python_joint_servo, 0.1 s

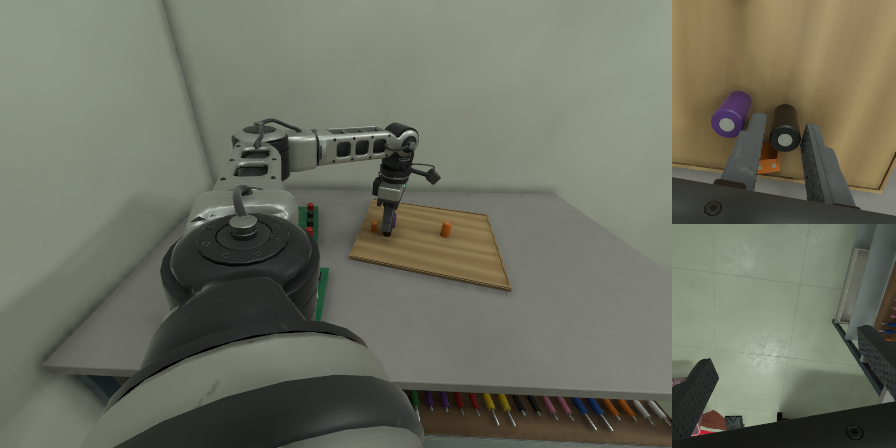R joints 158 36 -123 92 -39 104 -134, 353 -196 374, 0 0 -100, 0 100 0, 110. L joints 84 87 -87 81 -90 88 -46, 366 573 44, 0 1 -100, -63 -78 0, 29. Torso joints 315. Base. Head 72 33. Camera 68 85 408, 26 79 -55, 95 -31 0
right.servo_j([2.766, 0.633, -2.140, 1.598, -0.674, 1.819, -2.343])
right.gripper.move(0.110)
left.servo_j([1.467, 1.527, -1.512, 1.413, -1.576, 1.529, -0.795])
left.gripper.move(0.029)
torso.move(0.315)
base.move(0.000, 0.000, 0.000)
head.move(1.256, 0.582)

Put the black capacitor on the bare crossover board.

left.servo_j([1.463, 1.527, -1.514, 1.413, -1.575, 1.522, -0.795])
